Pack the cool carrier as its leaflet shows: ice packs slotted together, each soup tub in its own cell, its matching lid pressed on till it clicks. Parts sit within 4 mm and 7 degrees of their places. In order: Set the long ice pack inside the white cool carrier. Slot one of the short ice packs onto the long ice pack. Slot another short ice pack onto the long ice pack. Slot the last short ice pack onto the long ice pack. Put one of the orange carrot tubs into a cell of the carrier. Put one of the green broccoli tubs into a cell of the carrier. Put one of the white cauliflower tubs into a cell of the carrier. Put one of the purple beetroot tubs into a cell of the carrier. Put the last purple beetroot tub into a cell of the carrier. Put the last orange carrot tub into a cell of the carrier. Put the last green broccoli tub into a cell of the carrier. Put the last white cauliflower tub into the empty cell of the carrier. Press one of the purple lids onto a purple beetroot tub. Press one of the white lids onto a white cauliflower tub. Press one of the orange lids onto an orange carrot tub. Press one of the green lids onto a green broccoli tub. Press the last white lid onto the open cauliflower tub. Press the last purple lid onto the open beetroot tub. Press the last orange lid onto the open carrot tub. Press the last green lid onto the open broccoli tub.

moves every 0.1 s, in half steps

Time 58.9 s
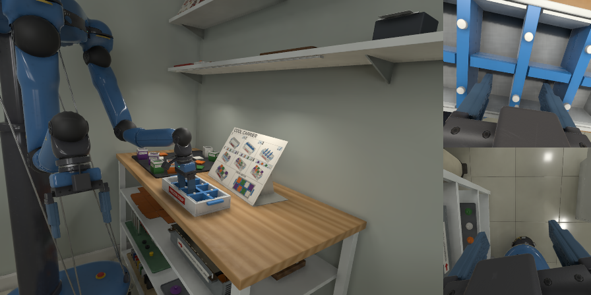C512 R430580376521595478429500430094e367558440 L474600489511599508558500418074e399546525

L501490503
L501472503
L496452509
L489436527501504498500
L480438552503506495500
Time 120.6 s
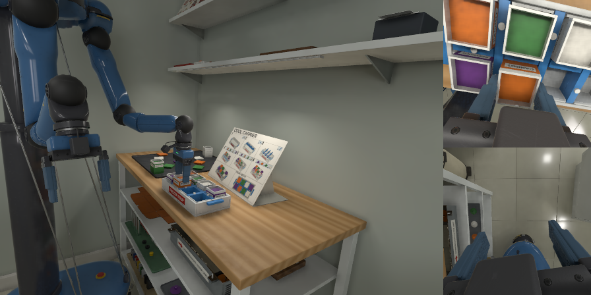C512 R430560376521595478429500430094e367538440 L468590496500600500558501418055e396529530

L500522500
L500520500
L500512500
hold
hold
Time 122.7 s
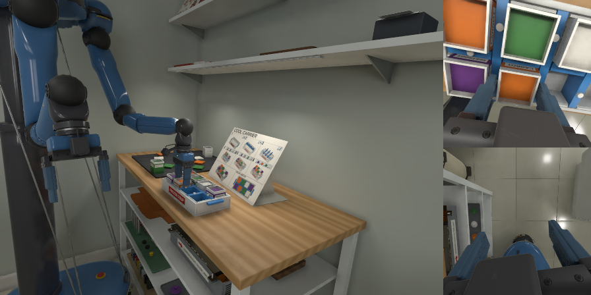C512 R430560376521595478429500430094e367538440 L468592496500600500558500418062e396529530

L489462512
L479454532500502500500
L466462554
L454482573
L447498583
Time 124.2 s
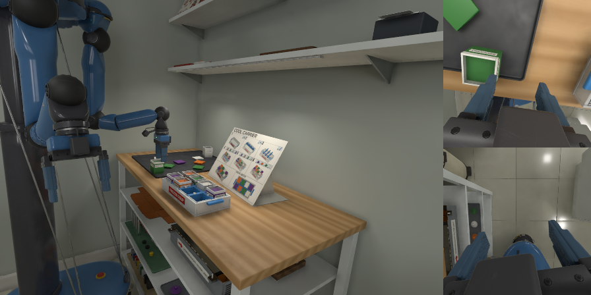C512 R430560376522595478429500430094e367538440 L431586556500600499555499417062e353538547

L458504570
L467504557
L475502541
L483502525
hold
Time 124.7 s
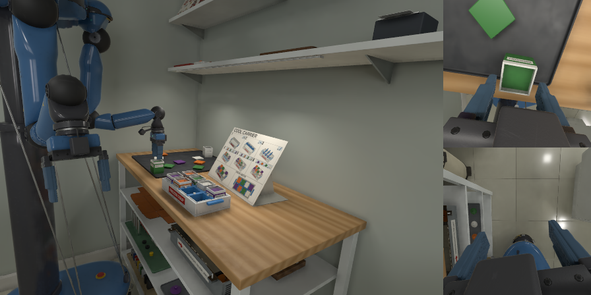C512 R430560376522595478429500430094e367538440 L423587568500600499555499416062e348538544

hold
hold
hold
L502516501502502501511
L502532501
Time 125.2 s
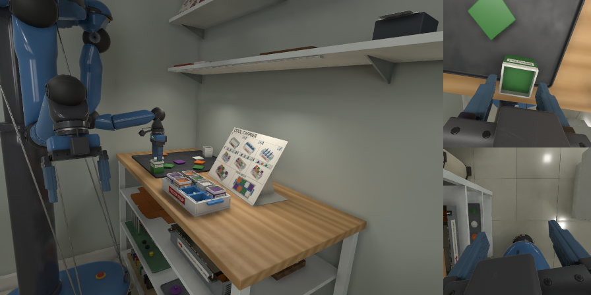C512 R430560376522595478429500430094e367538440 L424589568499600500554501416062e348538544

L500536500
L498532499
L500518500
hold
hold
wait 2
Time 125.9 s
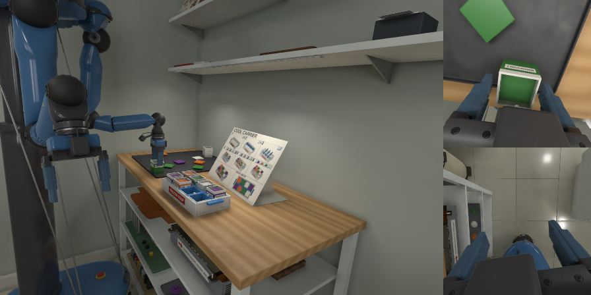C512 R430560376521595478429500430094e367538440 L424594568500600501554501416073e347538544

hold
L500500500500500500460
L500500500500500500460
L500500500500500500460
L500500500500500500460
L500500500500500500460
L500500500500500500490
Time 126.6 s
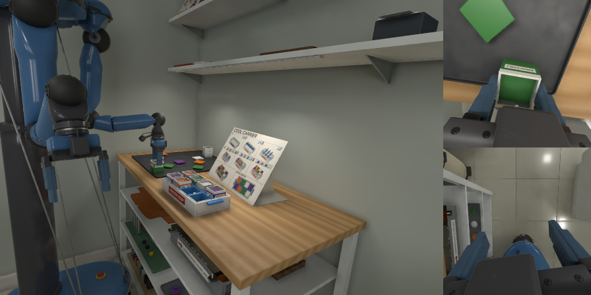C512 R430560376521595478429500430094e367538440 L424594568500600501554501416056e347538544

L500490500500500500490
L500472500500500500490
L502452497
L506432492
L516426477499500497500
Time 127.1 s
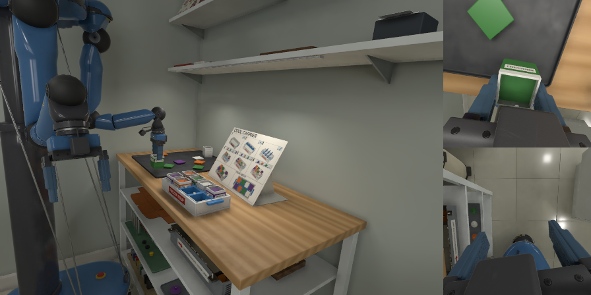C512 R430560376521595478429500430094e367538440 L424585567500600501554501416055e348538545

L532432452500498493500
L545450432500498493500
L553470420499500494500
L557486415498500496500
L558494413
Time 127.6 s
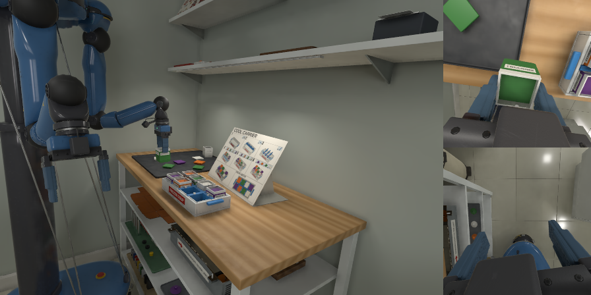C512 R430560376521595478429500430094e367538440 L436573549505600501555498417055e357538548

L556500412497498501500
L556502412
L555500414498500503500
L555500414498500503500
L556500412499498504500
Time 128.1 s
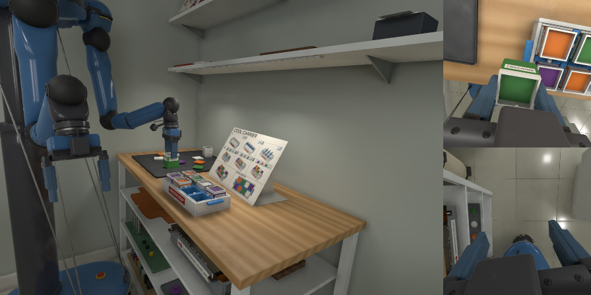C512 R430560376521595478429500430094e367538440 L451573525503600500556499417055e375537543

L555500414499498504500
L555500414
L556500412499500502500
L556500412
L557500415
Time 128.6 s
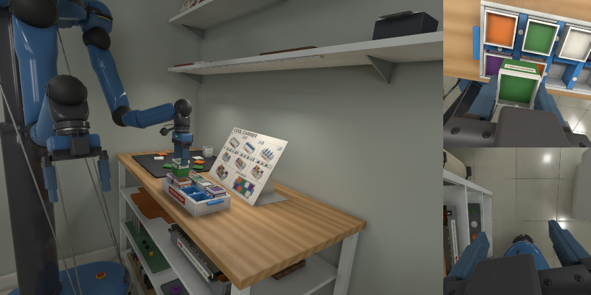C512 R430560376521595478429500430094e367538440 L466574501499600501557501418055e395530532

L553500420498498499500
L548500428
L537500441
L528498458
L517498475
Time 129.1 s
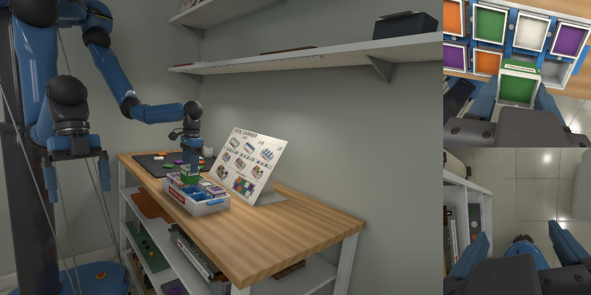C512 R430560376521595478429500430094e367538440 L478574483499600500557500418055e408519521

L507498490
hold
hold
L500516500
L500534500
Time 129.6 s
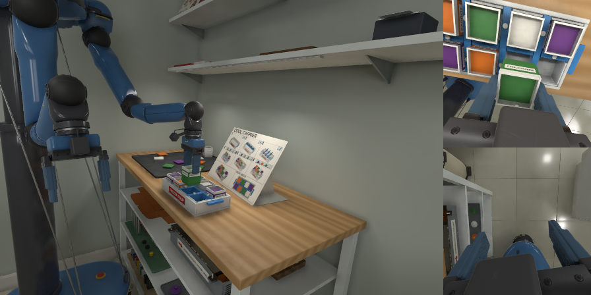C512 R430560376521595478429500430094e367538440 L479576481500600500557500418055e409518520

L500536500
L502530501501500498500
L500526500
L499524502
L499524502
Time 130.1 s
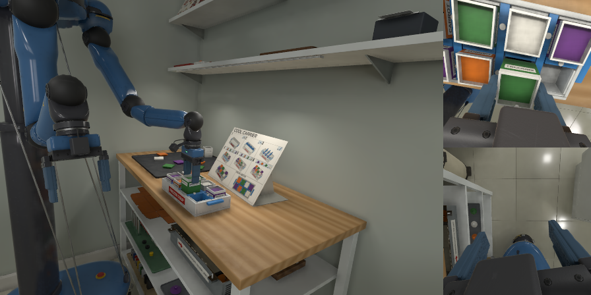C512 R430560376521595478429500430094e367538440 L479585481500600500557500418055e409518520

L500524500
L500524500
L500522500
L500522500
L500520500
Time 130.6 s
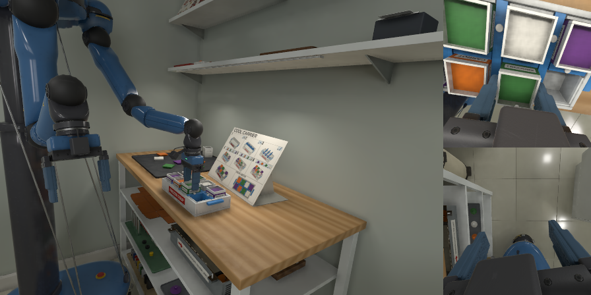C512 R430560376521595478429500430094e367538440 L479592481500600500557500418055e410517519

L497512501
hold
hold
L500502500500500500510
L500502500500500500507
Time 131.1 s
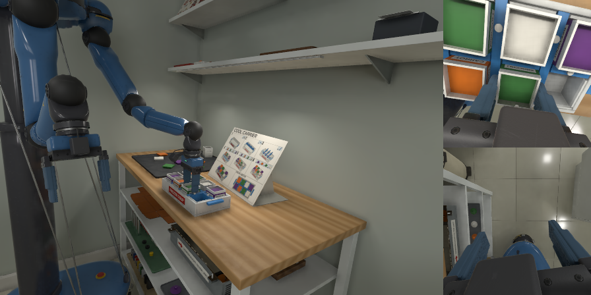C512 R430560376521595478429500430094e367538440 L479593481500600500557500418055e411516519

hold
hold
hold
hold
L500488500
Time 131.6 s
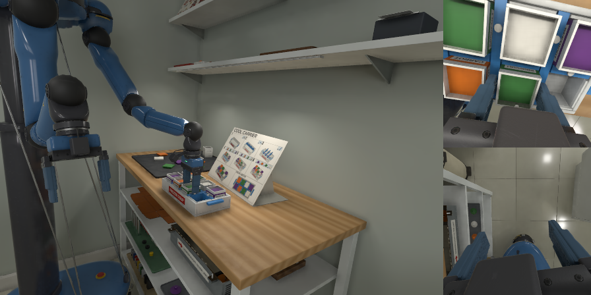C512 R430560376521595478429500430094e367538440 L479594481500600500557500418062e410516519

L499472502
L498456511
L496442528501502498500
L492440552503504495500
L487452578506504494500
